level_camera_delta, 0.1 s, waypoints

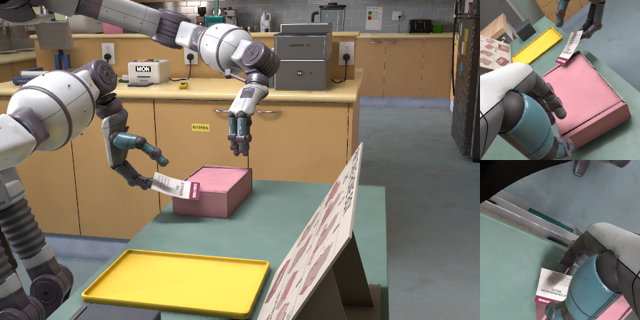R -203 366 1272, 86 48 -19, -40 85 34, 48, tips 22 26 153, 29 93 154, 6 95 154. L 0 365 1490, 0 100 -1, 31 1 95, 32, tips 22 -32 154, 30 -84 154, 6 -84 154. Base. Camera 1269, 0 26 97, 100 2 0

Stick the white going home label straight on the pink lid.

R500502506500500500499t500500500i500501500m500501501 L508498508501498500499t500500499i500500500m500500500 B500500500
